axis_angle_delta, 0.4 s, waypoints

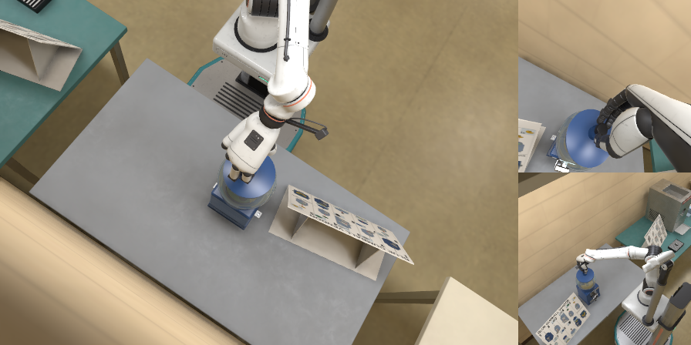R 536 248 1168, -10 3 -99, 98 -16 -11, 21, tips 22 44 176, 34 86 178, 8 86 178, -14 61 80, -31 59 72. Base. Camera 898 313 2263, -31 -3 -95, -52 84 14

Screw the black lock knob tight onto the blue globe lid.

position: -0.1 -0.4 -0.2; rotation: -0.02 0.01 -1.00 47.4; gripper: 0.6; thumb: 0.1 1.8 -0.6; index: -0.2 -1.1 -0.4; middle: 0.0 -1.2 -0.5; ring: -0.1 0.0 0.0; little: 0.1 0.0 0.1
base: 0.0 0.0 0.0
